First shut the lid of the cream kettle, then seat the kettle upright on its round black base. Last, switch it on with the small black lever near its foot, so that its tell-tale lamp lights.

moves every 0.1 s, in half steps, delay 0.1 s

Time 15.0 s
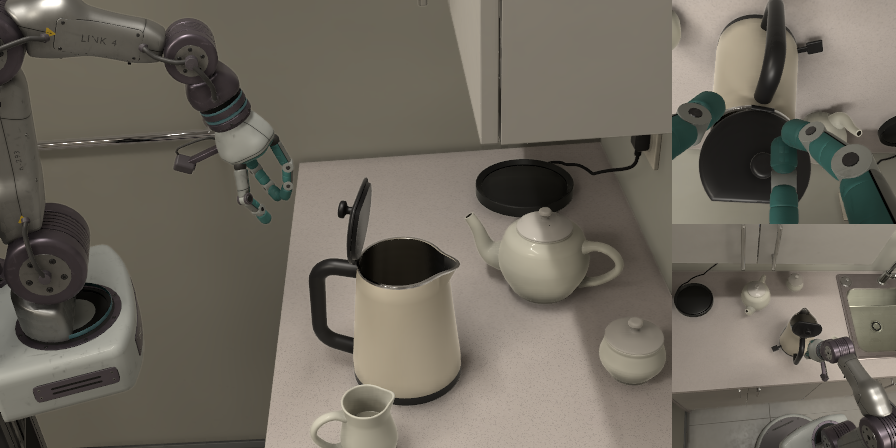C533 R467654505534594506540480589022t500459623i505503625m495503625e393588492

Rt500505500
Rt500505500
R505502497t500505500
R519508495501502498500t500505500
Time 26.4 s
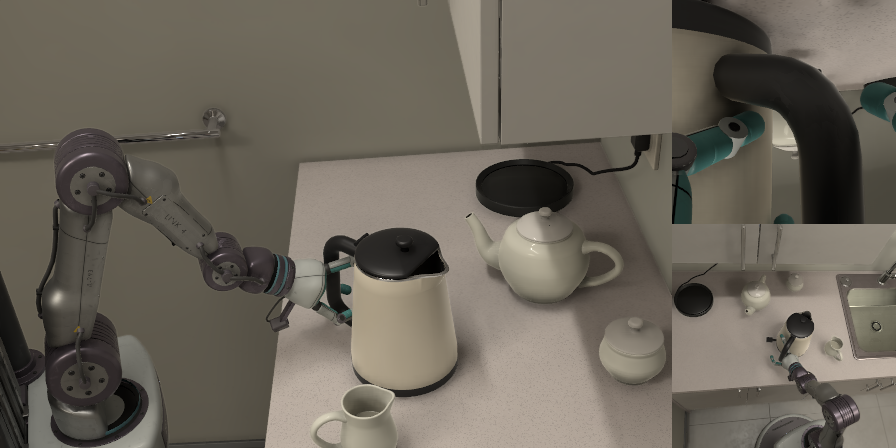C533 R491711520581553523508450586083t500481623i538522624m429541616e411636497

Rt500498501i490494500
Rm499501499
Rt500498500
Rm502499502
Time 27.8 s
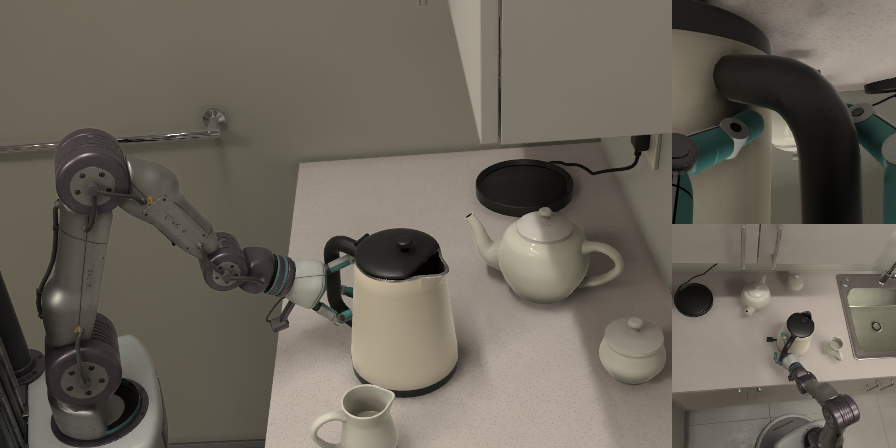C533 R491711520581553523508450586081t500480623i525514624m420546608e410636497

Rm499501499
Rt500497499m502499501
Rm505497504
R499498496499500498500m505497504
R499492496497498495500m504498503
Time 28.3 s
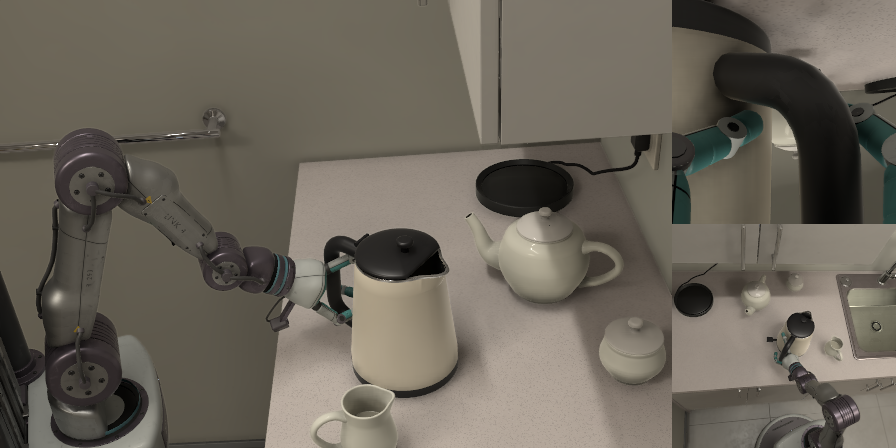C533 R491711520581553523508450586080t500479622i525514624m421545609e410636497

R501484496496496493500t500499501m501499501
R501480498496496493500t500501501m499501499
R501476498496496493500t500502501m495503496
R501468496498498492500t500501502m493504494
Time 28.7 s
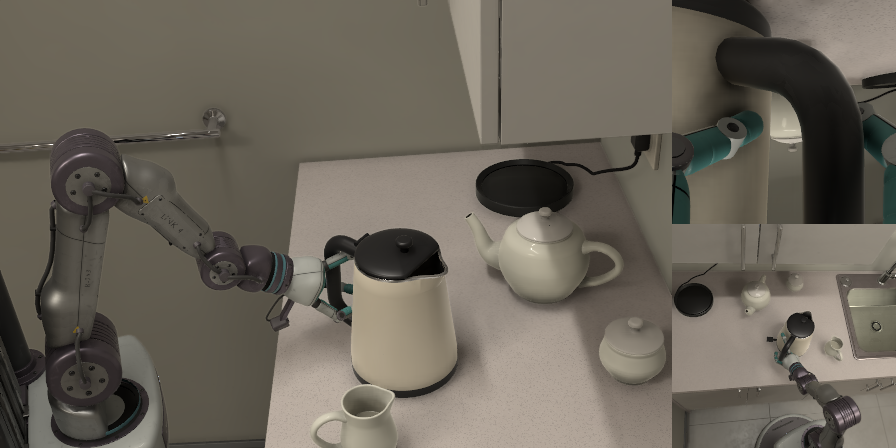C533 R491709520583550524504452588075t500481622i525514624m426543613e408635496

R498470492498500492500
R497480490t500492502i499499499m496502496
Rt500485503i496498499m497502497
R499492490t500480502i494497498m498501497
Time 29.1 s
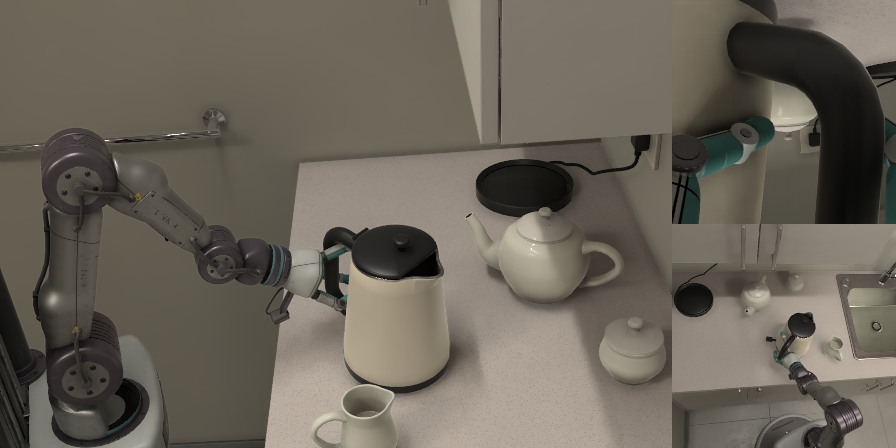C533 R491705521584548524503451587073t500486621i526515623m426543614e406635496

R497486488495500495500t500478503i494496498
R497486488492500494500t500475504i494497499m496502496
Rt500470505i497498500m493504494
hold
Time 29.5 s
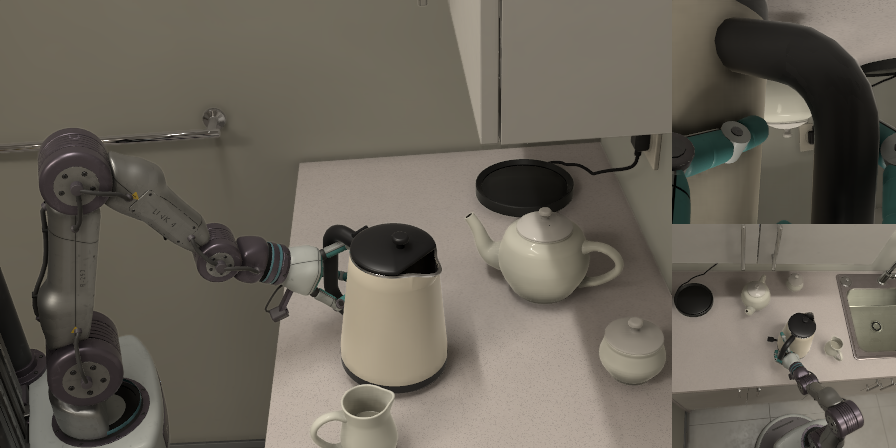C533 R490704521584548525502451587068t500481620i521512622m431540617e405635496

R501490487493500496500t500498504i505503501m488507490
R499476488490500494500t500502504i505503501m487508489e495482497
R498460486t500506504i504502501m487507489e497466497
R499454488t500502503i502501501e499456498
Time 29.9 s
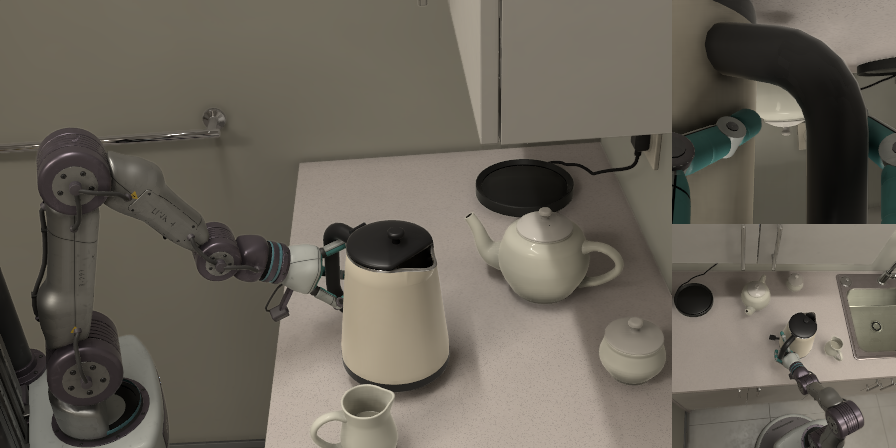C533 R490702521584548525501452588075t500484623i525514623m425544613e405631495

R501464487t500494502m496502496e499466498
R501478487t500487500i497498500m497502496e504484499
Re502496499
Rt500490499i496498499m496502495
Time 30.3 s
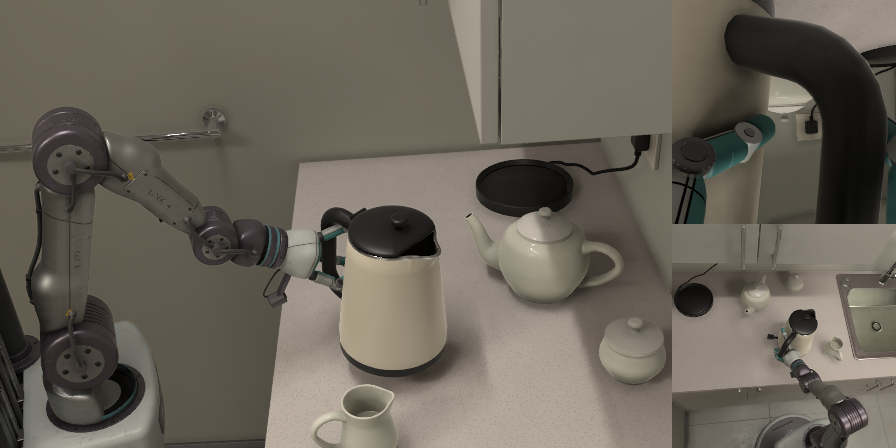C533 R491697521584548525501453588073t500486623i527516624m426543615e406627496

Rt500484501i495497499m496502496
Rt500481502i494496498m497502496
R497492490t500475504i494497498
R494494502493498496500t500471506i496498499
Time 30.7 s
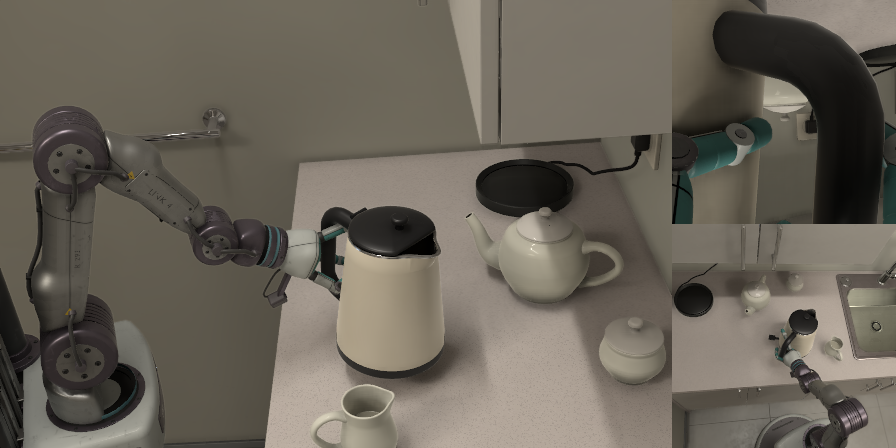C533 R491697521584548525501452588068t500485619i523513623m431540618e406627496

R490494515493494496500t500474506i501501501m490506492
R483494536492488494500
R479492553492482494500
R473494571492476494500
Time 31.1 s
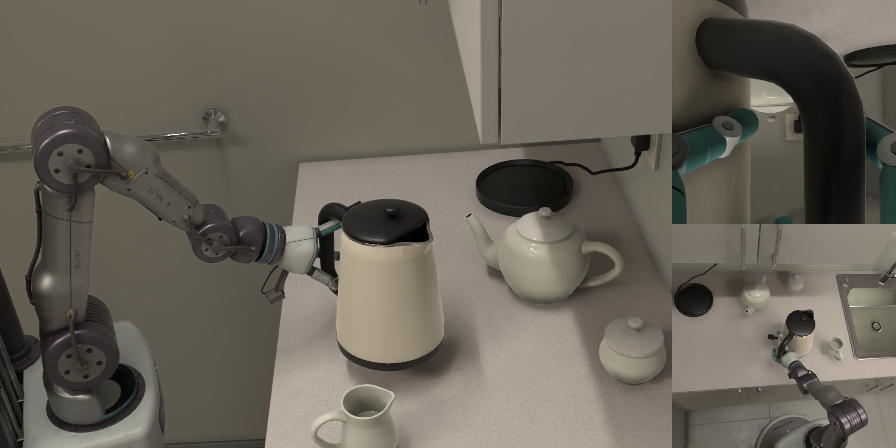C533 R489697526583547529496452588071t500477623i521512623m432539618e405627496

R471494584494474493500
R468496591494472493500e512502524
R469494593494472493500e515504527
R474494596494472493500
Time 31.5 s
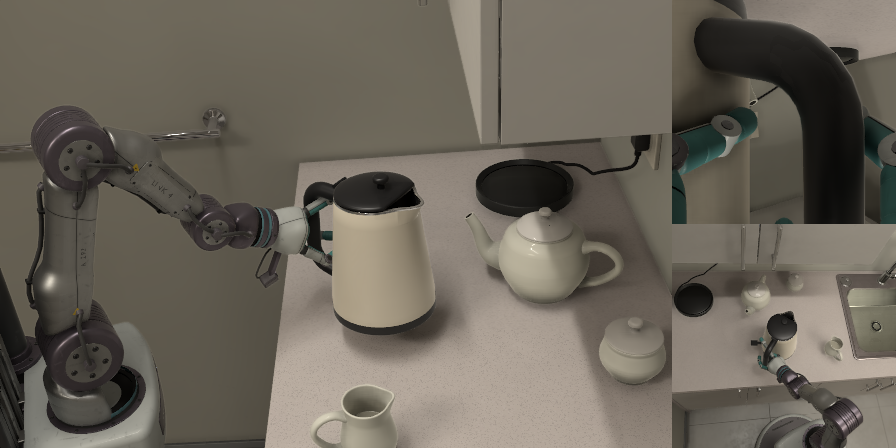C533 R483697544577546544479453586072t500476623i522513623m432539618e406628500

R480494596494474493500
R493494597496478491500
R507494595496480491500
R525494593496486493500
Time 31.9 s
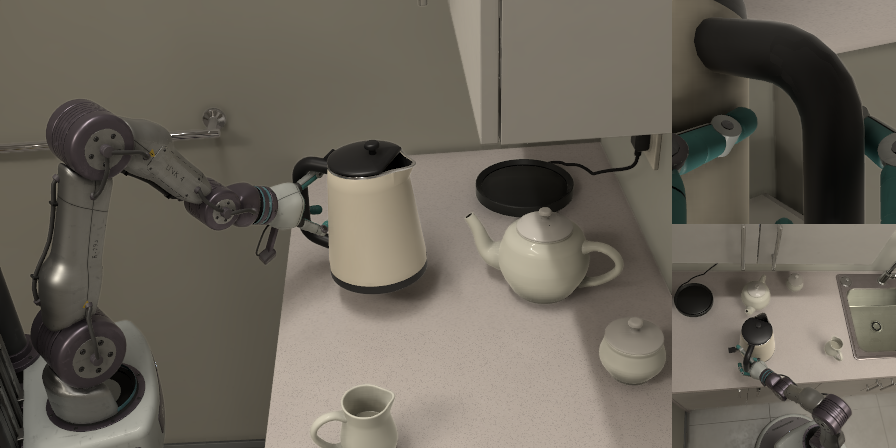C533 R480697568568544559461454580072t500476623i522513623m432539618e412631510

R542492588498490492500
R561492575
R575494563497500490500
R585490556
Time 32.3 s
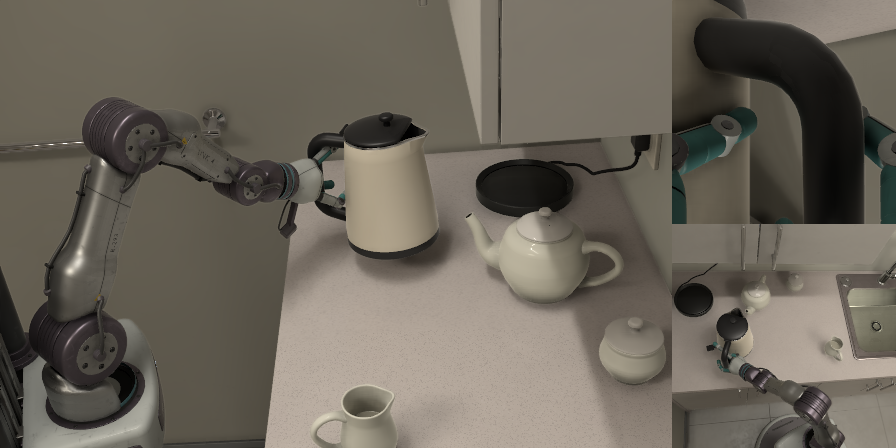C533 R487697586564544563456453577072t500476623i522513623m432539618e419635518

R588492551497504488500
R586494543498504486500e554564541
R582500536500502484500e550574534
R577506531501502479500
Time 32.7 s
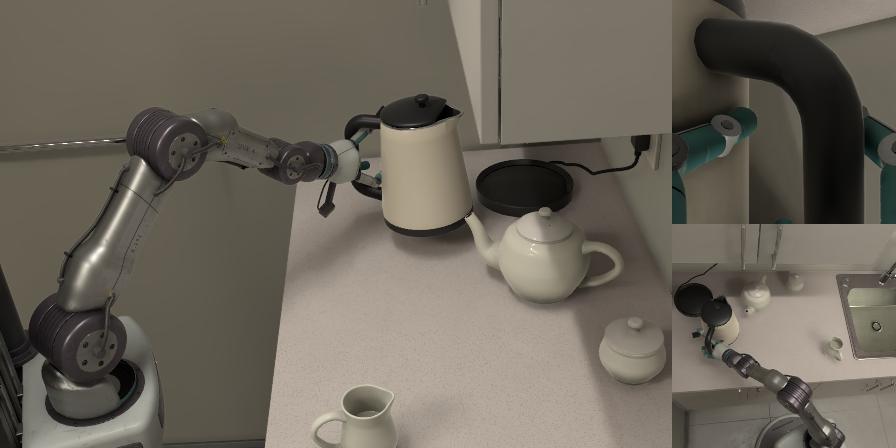C533 R503697599565542563456453577072t500476623i522513623m432539618e429646528

R574502530504502476500
R569506527504502474500
R564508524504502474500
R554506517502502477500
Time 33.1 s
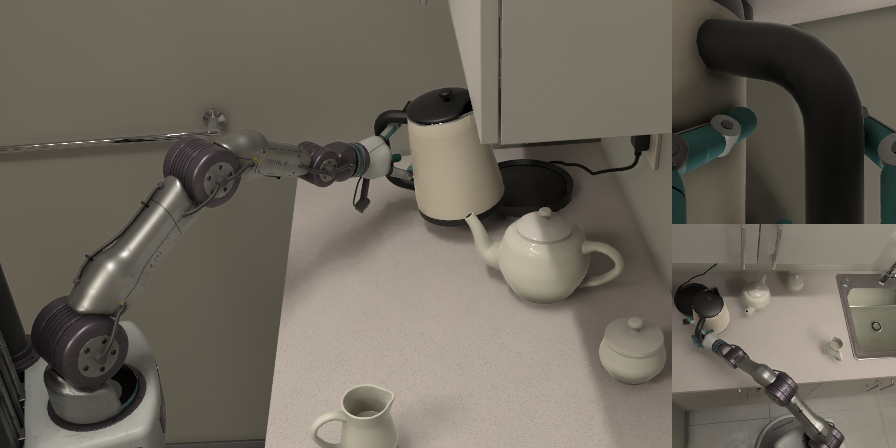C533 R519701610570531565450456575073t500475623i522513623m432539618e439666536

R539502508501502481500
R522496498
hold
hold
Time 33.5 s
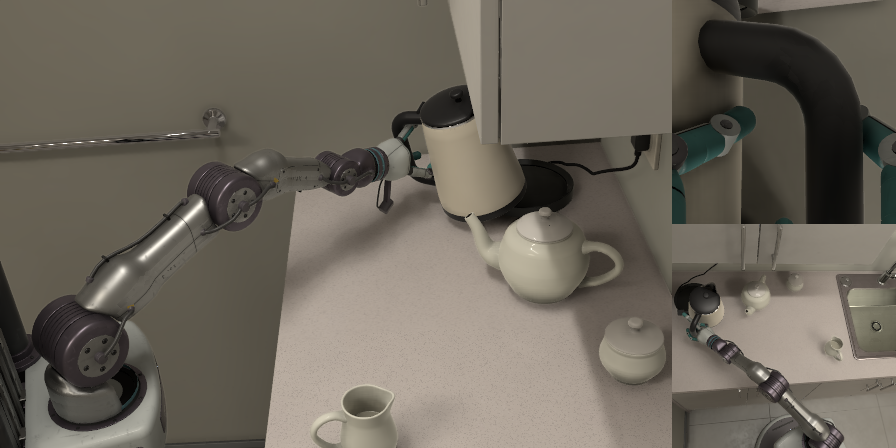C533 R525703614572524565448457573073t500475623i523513623m432539618e442674538

hold
hold
R504492491496500491500t500506500i503502500m489507490
R503496495t500510499i505503500m487507489
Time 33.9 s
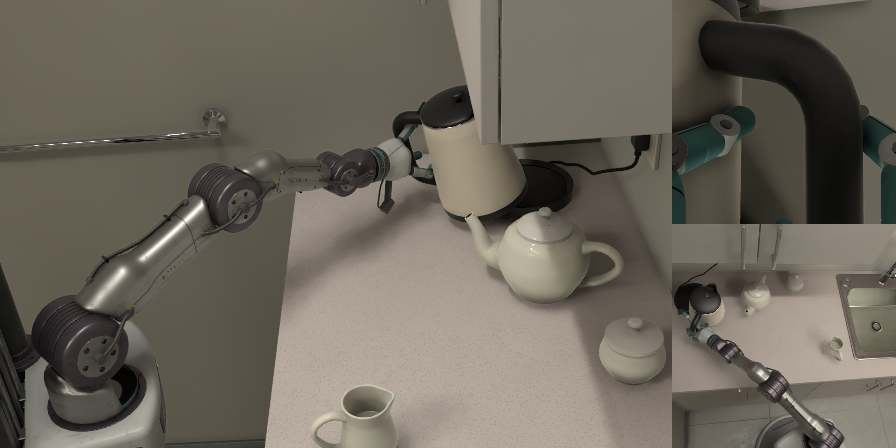C533 R525702613572524565448457573073t500475623i523513623m432539618e443674538

R502502501494500491500t500512499i506503500m487508489
R502508506492498494500t500507500m489506490
R502510508492498494500t500498502i497498500
R502510501t500487504i492495500m495503495
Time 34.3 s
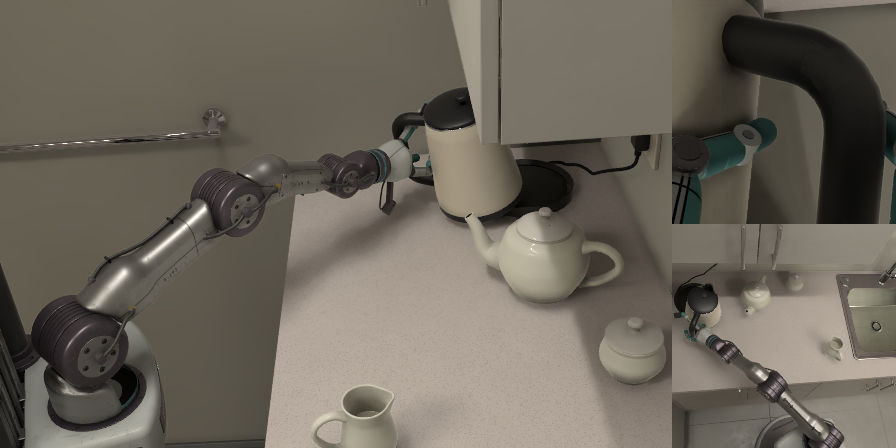C533 R525705616571524566446458573076t500490621i532518623m424544613e443679540

R500510494
R498510492497500497500
R498510492496502501500
R498506492t500491500m499501498
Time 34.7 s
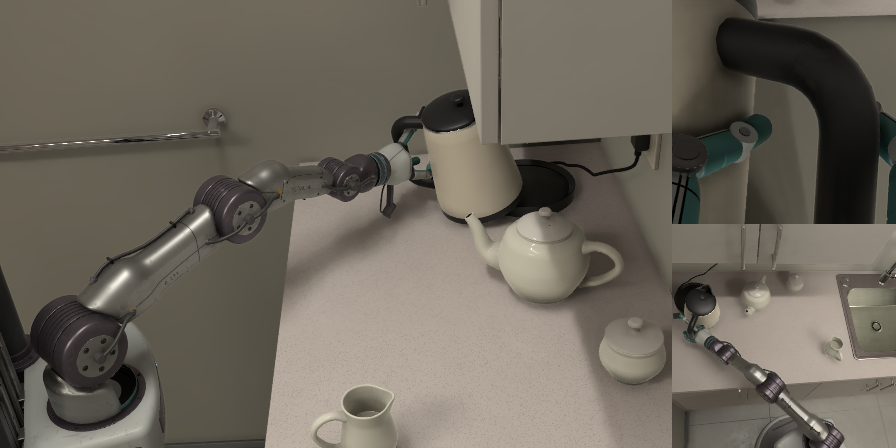C533 R525707617571524566445459573078t500483623i527516624m422545611e443681541

Rt500488499i495497500
R502500491498502499500t500487498m501499500
R502498491t500486500i495497500m502499501
Rt500486502m502499500
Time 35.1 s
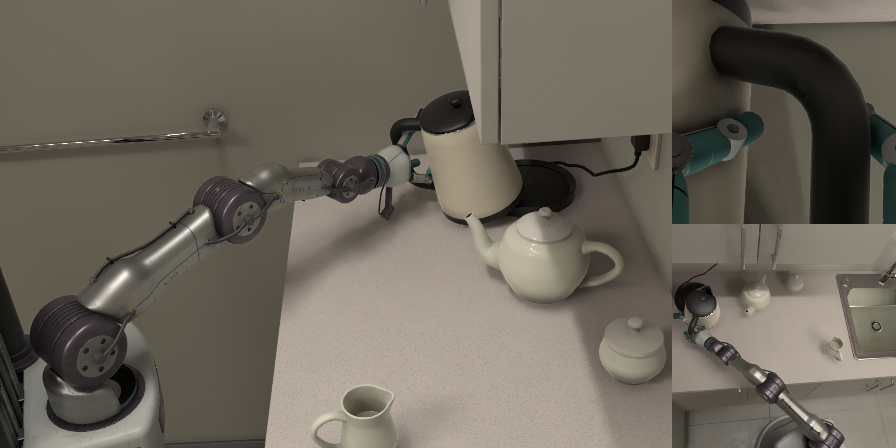C533 R525708617571524566446459573078t500479620i524514624m425544612e443681541

Rt500488505i496498499m500500499
Rt500499503i505503500m502499502
Rt500509504i515509501m509495507
Ri518510502
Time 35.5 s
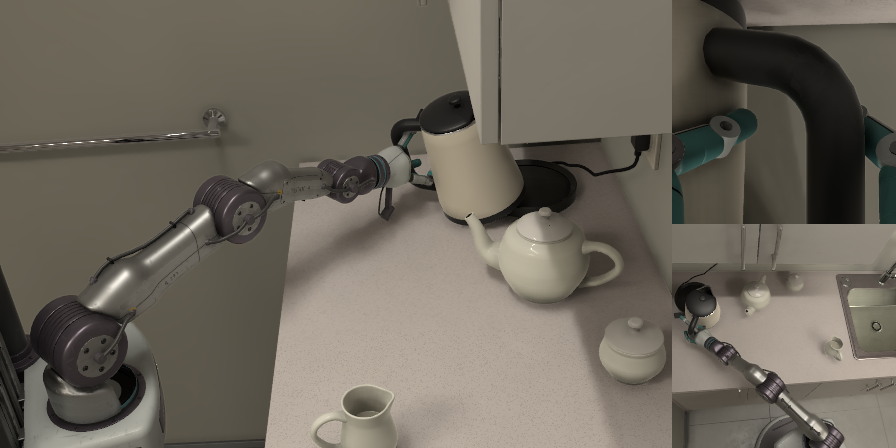C533 R525708617571525566446458573075t500477622i523513624m429541615e443681540

Rt500509503i517510500
Rt500512500i510506498
R499506498503502505500t500514497i503502498m503499501
R499504498t500506497i499499499m502499501
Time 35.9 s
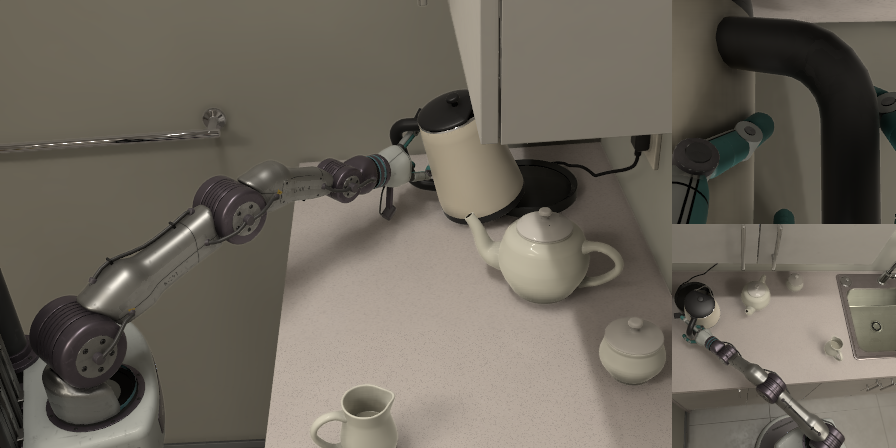C533 R525708616571525566446460574075t500488626i542524625m437536622e444681540

Rt500499499
Rt500496500
hold
hold
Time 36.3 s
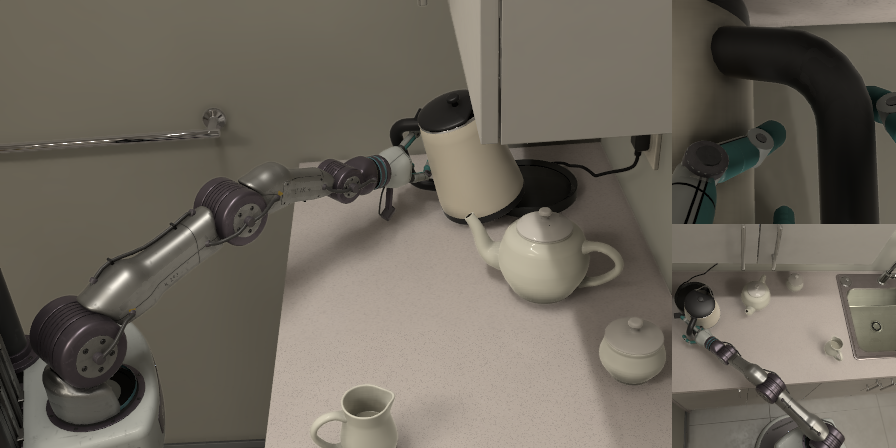C533 R525708617571525566447457573070t500493623i541524624m439535622e444682540

Rt500499500
hold
hold
hold
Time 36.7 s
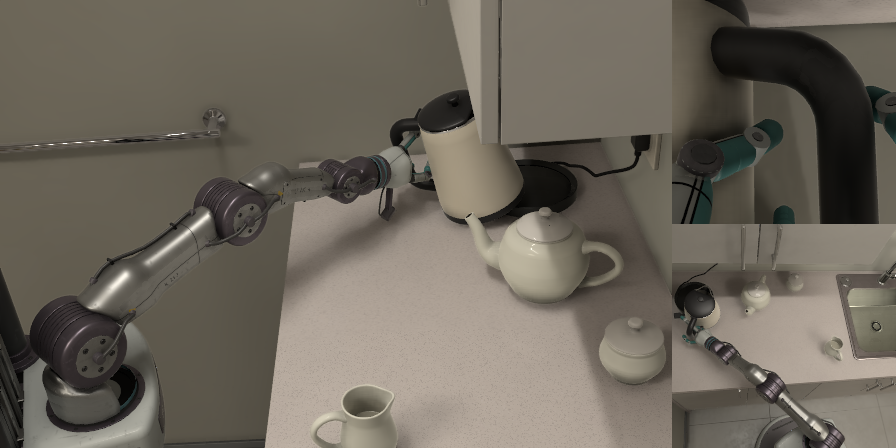C533 R525708617571525566447457573071t500492623i541524624m439535623e444682540

hold
R497496495
hold
hold
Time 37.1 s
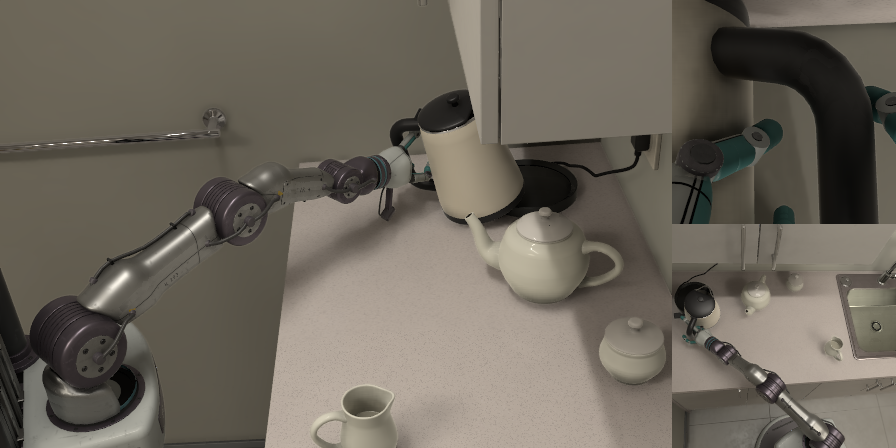C533 R525708616571525566447457573071t500492623i541524624m439535623e443681540

hold
Rm503498500
Rm511493504
Rm519489505
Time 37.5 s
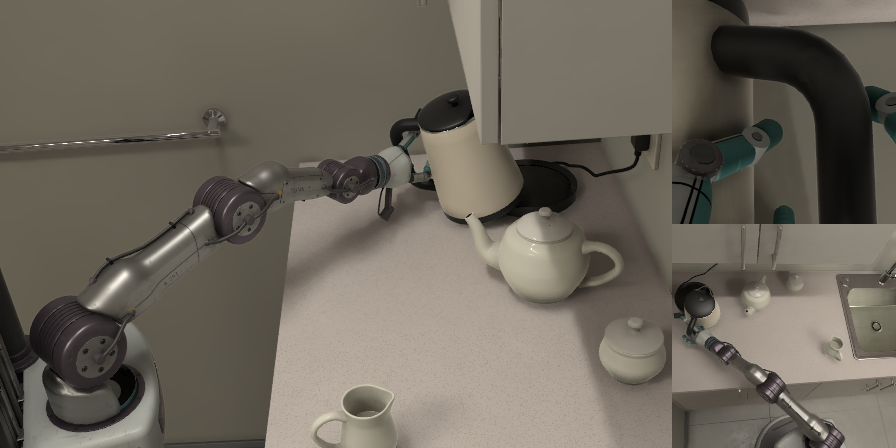C533 R525708616571525566447457573069t500492623i541524624m441534623e443681540

Rm519489504
Rm519489502
Rm519489500
Rm516491499
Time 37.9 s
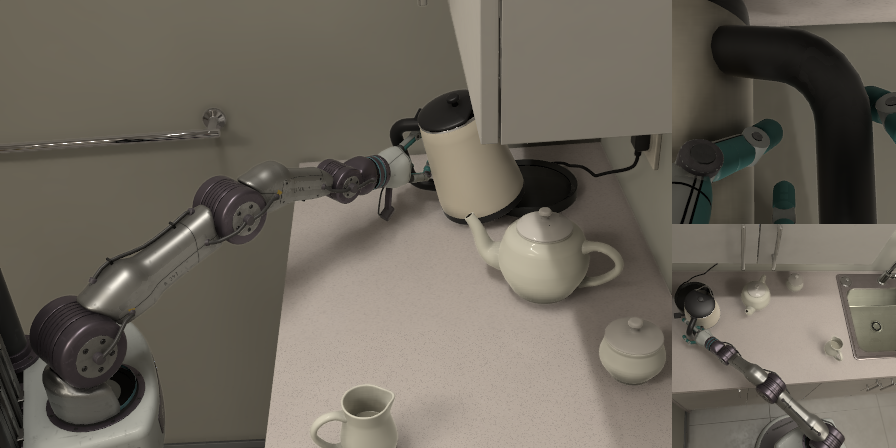C533 R525708616571525566447457573052t500492623i541524624m463521628e443681540

Rm512493498
Rm508495497
Rm506497497
hold
